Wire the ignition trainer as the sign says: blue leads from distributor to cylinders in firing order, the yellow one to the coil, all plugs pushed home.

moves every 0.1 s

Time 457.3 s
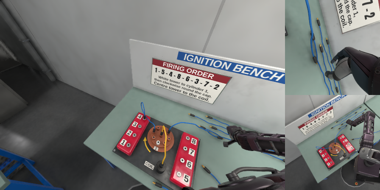C545 R629656320542591496510500600016t513519604i513560605m506536562r492534556l482533550e612557265

hold
hold
R498513506500500498500t500503500i500498500r500500499
R496526513499500497500t501511498i501490498m500500498r500500498l500500498
R494538518499500494500t500505499i500496499m499500500r500500499l500500499
R494542520499499492500t500498501i500501501r500500501e482554511
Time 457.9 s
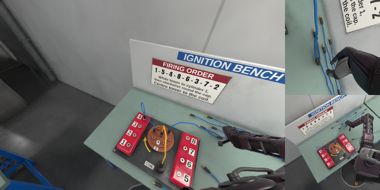C545 R629665324545589495510501600006t513526603i513554604m505536561r492534554l482533549e610569266

R495540515500499494500m500500501l500500501e480547511
R497531511
R499522505
R499515502500500499500
R499507501
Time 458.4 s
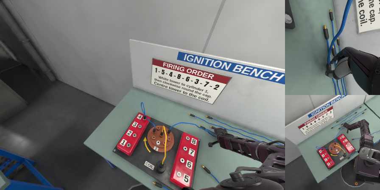C545 R628680329550586495509500600013t513521605i513558606m505536562r492534556l482533550e602586269

R499502500
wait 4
R500499500
hold
hold
hold
R499499500t500507500i500494500
hold
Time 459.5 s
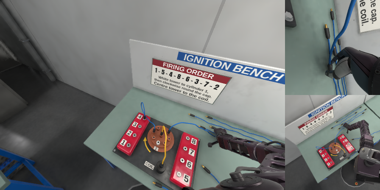C545 R628680329550586495509500600011t513522605i513557606m505536562r492534556l482533550e602586269

Rt500507500i500493500
Rt499506500i500493500
Rt500506498i501493498r500500499
Rt502515494i503485494m500500498r500500498l500500498
Rt503524489i504477489m500500497r500500497
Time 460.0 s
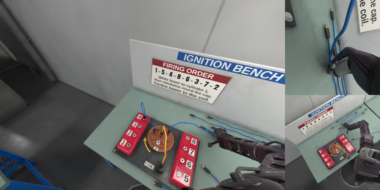C545 R628680329551586495509500600003t513527605i513551606m505536562r492534555l482533550e602586270

Rt503526488i504476488l501500498
Ri503475488m500500497r500500498l501500498
R499499500m500500497r500500498
Rt505524490r500500498l500500498
Rm500500497r500500498l500500498
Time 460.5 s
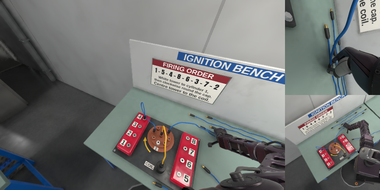C545 R628680329550586495509500600002t512529604i514551606m505536557r492534551l483533546e602586270

hold
Rt505525489m500500498r499500498l500500498
hold
Rm500501498r500501498l500501498
hold
hold
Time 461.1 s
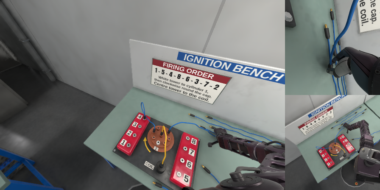C545 R628680329550586495509500600002t513529604i514551606m506537553r492535548l482534543e602586270

R497487497501499501500
R493475493503497503500r499501499l500501500
R484466484507494506500
R474466476510492510500
R462469471511492514500
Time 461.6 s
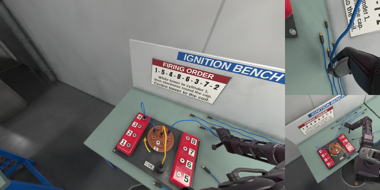C545 R623669324544590505503493600002t513529604i514551606m506537553r491536547l482535543e609573264

R454475470511494516500
R449480472510498517500
R447483475509501517500
R446485478507503517500
R445487479506505516500
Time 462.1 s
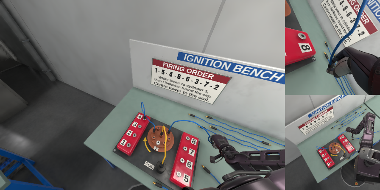C545 R598659311518596521504477597002t513529604i514551606m506537553r491536547l482535543e612561263

R444488480505506515500
R443489482504507515500
R443490484504506514500
R442491485504506514500t506525489r500501499
R441492486504506513500e494533492
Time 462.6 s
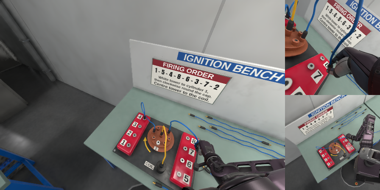C545 R570654303497596528521473594002t514529604i514551606m506537553r491536547l482535543e611568260

R440493487503506512500e490539493
R440494488503505511500e486545488
R439495489503504511500t501525489e481552477
R440497491503504510500e474557466
R440497493503504509500e465558459
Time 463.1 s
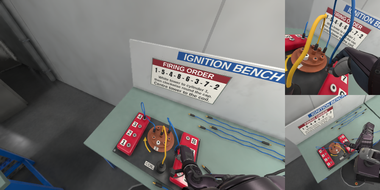C545 R541651297482592534534474590002t518529604i514550606m506537553r491536547l482535543e603592251

R440498496503503509500e456556457
R439499499502503509500t499525489e447552457
R439500504502503509500e439548460
R440499510502503509500e432541465
R443500520501504510500e429534474
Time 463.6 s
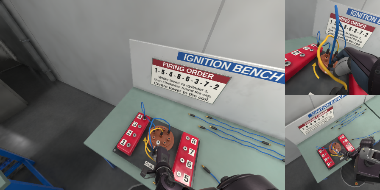C545 R512650298471588538543476587002t515529604i514551606m506537553r491536547l482535543e576617232

R448501530499505511500e429527487
R459502542498506511500e442521510
R470502552496506512500
R480502560496506512500t508525490
R486502564495506511500
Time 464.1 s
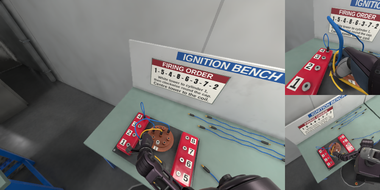C545 R495651318458583538554489583000t500539599i516536600m506537553r491536547l482535543e550627238

R491504563495506509500t514514495i501491495e482504549
R492506562495506509500i500502502e491500552
R492509555496505507500e498497548
R492510547497503504500e498496538
R494503505499500499500t506509497m501500503e502500494 B500500500
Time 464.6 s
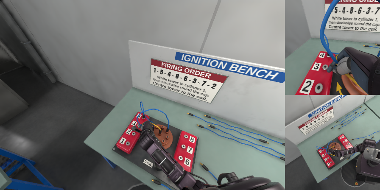C545 R496656339450578537561502579000t509544598i518522592m504538549r491536547l482535543e547628258

R492498499
hold
hold
hold
R493499511498499498500
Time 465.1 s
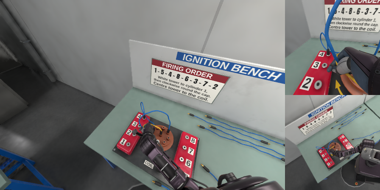C545 R497655333451578538561500579000t510544599i518523593m504538549r491536547l482535543e549628250

R492500510
R493500509
R494499508
R495500508
R495500508
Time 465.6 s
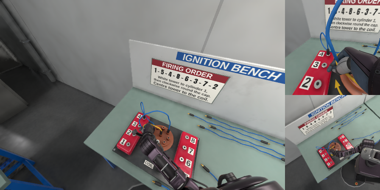C545 R497655333451579538561500579000t510544599i518524593m504538549r491536547l482535543e550628249

R495500507
R496500506
hold
R496500506
Rt504510495
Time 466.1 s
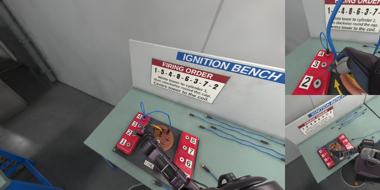C545 R498655332451579537561500579000t510544599i518524593m505538549r491536547l482535543e551628248

R497500505t503505498i498509506m501499504r500499501
R498499503t502489503i496524510m501498507l501499503
R499499501t500473505i495538511m501497510r500498504l501498505
R500498499t499470504i495540510m501499510r500498507l500499503
R501498498t501466504i495545509m500499510r500499506
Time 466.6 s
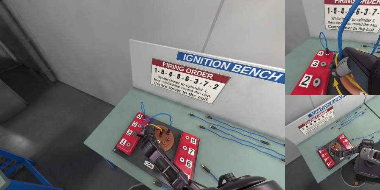C545 R499654330451579537561500580001t508527603i515546602m505537554r492534551l482533547e552627246

R501498497t505481501i497534501m500500508l500500501
R501499498t504495501i499524498m500500509r500500502
R501499498t502502501m500500509l500500501
R501498498m500499509l500500501
R501499499i500503500m500499508l500500501
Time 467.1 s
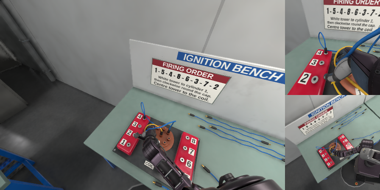C545 R501653327452579537561500580034t513512605i512579604m505538563r492534555l482534548e554627243

R500500500t500501500i500499501m500499506l500500501
Ri500495501
Ri501494501m500499502
Ri501493500m499499500l501500501
Ri501494500
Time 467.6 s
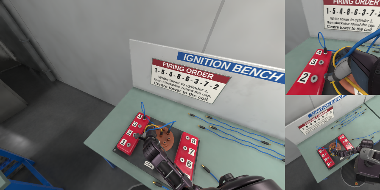C545 R501653326452580536561500580029t513513605i512573605m505536566r492534555l482533549e555627242

Ri500495500m500500499
Ri500496500m500501498l500499500
Rm500501497
Ri500498500m500501497
hold
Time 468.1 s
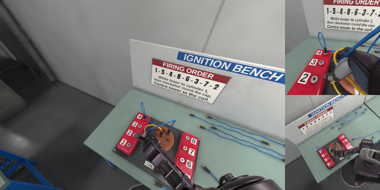C545 R501653326452580536560500580025t513513605i513565605m505537563r492533556l482533550e555627242

hold
hold
hold
hold
hold
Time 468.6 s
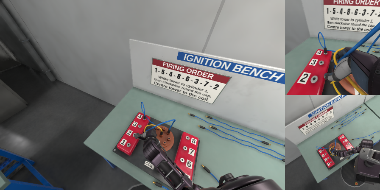C545 R501653326452580536560500580025t513513605i513565605m505537562r492533556l482533550e555627243

hold
hold
Ri500501500
hold
hold
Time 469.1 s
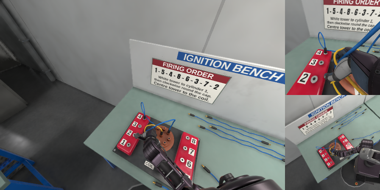C545 R501653326452580536560500580025t513513605i513565605m505537562r492533556l482533550e555627243

hold
hold
R499501501
R500501501
B500502500
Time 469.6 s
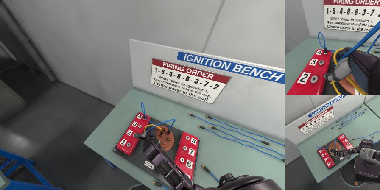C545 R501654326452580536560500580025t513513605i513566605m505537562r492533556l482533550e555627243

R502500501
R502500501 B500504500
R504500501 B500505500
R505500502 B500506500
R505500502 B500506500
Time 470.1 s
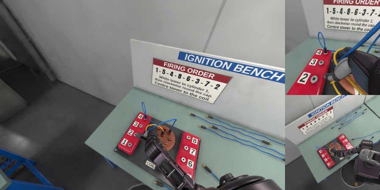C545 R503654327452580536560500580025t513513605i513566605m505537562r492533556l482533550e557626243

R506500503 B499507500
R507500503 B499508500
R508500503 B500509500
R509500503 B500510500
R510501503e513496503 B500511500
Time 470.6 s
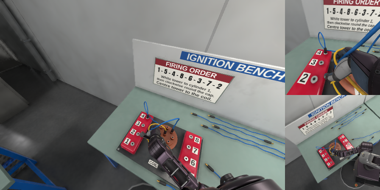C545 R507653328452580536560500580025t513513605i513566605m505537562r492533556l482533550e560626243

R511500503 B499512500
R512500504 B499512500
R512500504 B499513500
R513500504 B500514500
R513500504 B500514500
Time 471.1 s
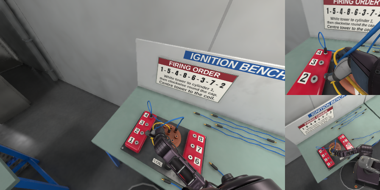C545 R514653330452580536560500580025t513513605i513566605m505537562r492533556l482533550e565624244

R514501505 B500515500
R515501505 B499515500
R515500504 B499516500
R515499504 B499516500
R516500505 B500517500
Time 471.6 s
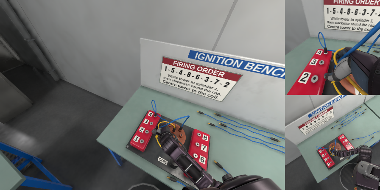C545 R521654331451580536560500580025t513513605i513566605m505537562r492533556l482533550e570621244

R516501506e517492504 B500517500
R517501506 B499517500
R516500505 B499517500
R517500504 B499517500
R516499505 B499517499
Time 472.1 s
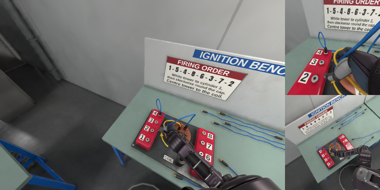C545 R530653334451580536560500580025t513513605i513566605m505537562r492533556l482533550e578617245

R517500506 B499517500
R518500506 B500518500
R517500505 B500518500
R516500505 B499518500
R516500505 B499517500
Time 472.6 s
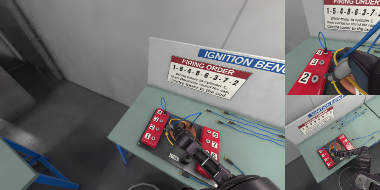C545 R539653336452580536560500580025t513513605i513566605m505537562r492533556l482533550e584613245

R517500505500499500500 B499517500
R516500505 B500516500
R516500506e513488505 B500516500
R515500505 B499516500
R515500505 B499516500
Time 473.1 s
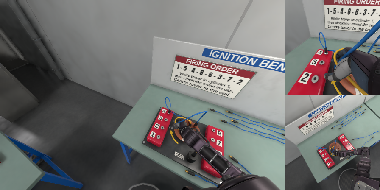C545 R548654339451579536560500580025t513513605i513566605m505537562r492533556l482533550e590608247

R514500504 B499515500
R513500504 B500514500
R513500505 B500514500
R512500505 B500513500
R511500505 B499512500
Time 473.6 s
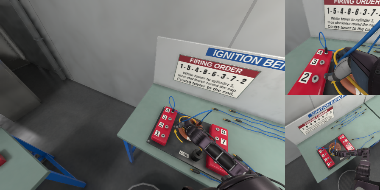C545 R555654341451579536560500580025t513513605i513566605m505537562r492533556l482533550e593605248

R511500503i500500501 B499511500
R511499503 B499511500
R509500503 B500510500
R508500503 B500510500
R507500503 B500509500
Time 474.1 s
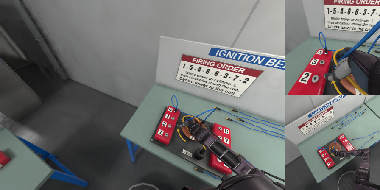C545 R560654342451579536560500580026t513513605i512566606m505537562r492533556l482533550e596602249

R506500503 B500507500
R505500502i500500499 B500506500
R505500502 B499506500
R504500502i500500499 B499505500
R502500501 B500504500
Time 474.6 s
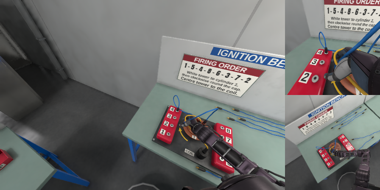C545 R563654343451579536560500580025t513513605i512566605m505537562r492533556l482533550e597600249

R501500501
R501500502
Ri501500500 B500501500
hold
hold
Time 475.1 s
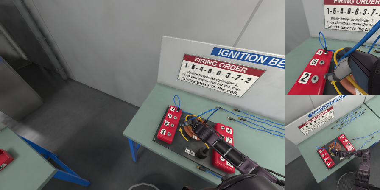C545 R564654343451579536560500580025t513513605i513566605m505537562r492533556l482533550e597600249

hold
hold
R505498496
R512495490
R520490483i499500501
